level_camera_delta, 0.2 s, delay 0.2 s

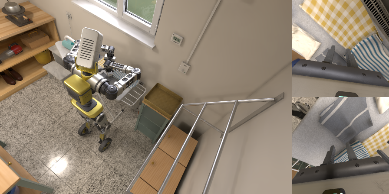R -157 1231 1102, 6 98 17, -49 -13 87, 34. L -186 1228 1263, -11 99 -2, 99 11 -8, 34. Base. Camera 2195, 14 80 58, 98 -18 0

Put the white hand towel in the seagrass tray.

R586495496493534501506 L546498513496467498506 B500500500
